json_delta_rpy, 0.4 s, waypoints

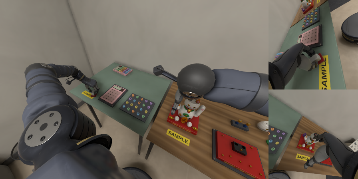R 433 85 270, 0 0 -100, 100 0 0, 96, tips 15 -12 123, 21 106 124, 4 106 125, -13 107 122, -28 104 102. L 300 688 27, 0 0 -100, -60 80 0, 20, tips 15 -29 125, 24 -65 125, 6 -63 126, -10 -40 66, -21 -39 60. Base. Camera 111 56 599, 53 49 -69, 67 -74 0

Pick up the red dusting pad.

{"right": {"position": {"x": -0.1, "y": -0.2, "z": 0.2}}, "left": {"position": {"x": -0.4, "y": -0.4, "z": 9.1}, "rotation": {"roll": 0.0, "pitch": 0.0, "yaw": -0.2}, "grip": 0.03, "thumb": {"thumb_x": 2.3, "thumb_y": -21.4, "thumb_z": -6.9}, "index": {"index_x": -1.3, "index_y": 8.2, "index_z": -2.3}, "middle": {"middle_x": -1.0, "middle_y": 9.7, "middle_z": -3.8}, "ring": {"ring_x": 0.0, "ring_y": -0.5, "ring_z": -2.5}, "little": {"little_x": 0.0, "little_y": 0.0, "little_z": -2.0}}}
